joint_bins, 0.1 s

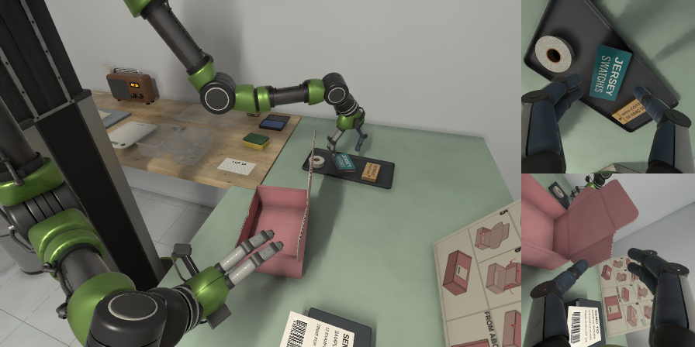R joints 30 -2 104 53 -109 -59, 501 -209 203, 58 82 -5, 35 -19 92, 55, tips 0 -37 146, 12 36 147, -12 35 147. L joints 13 23 73 -9 -57 -165, 658 372 67, 0 0 -100, 90 43 0, 73, tips 0 46 146, 12 -45 147, -12 -45 147. Torso joints 701. Base. Camera 580 -496 588, -21 78 -59, 97 23 -4

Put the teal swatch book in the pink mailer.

128 128 128 128 128 128 112 128 128 128 128 128 128 128 128 128 128 128 120 127 136 130 149 128 128 128 128 128 128 128 128 128 128 128 128 128
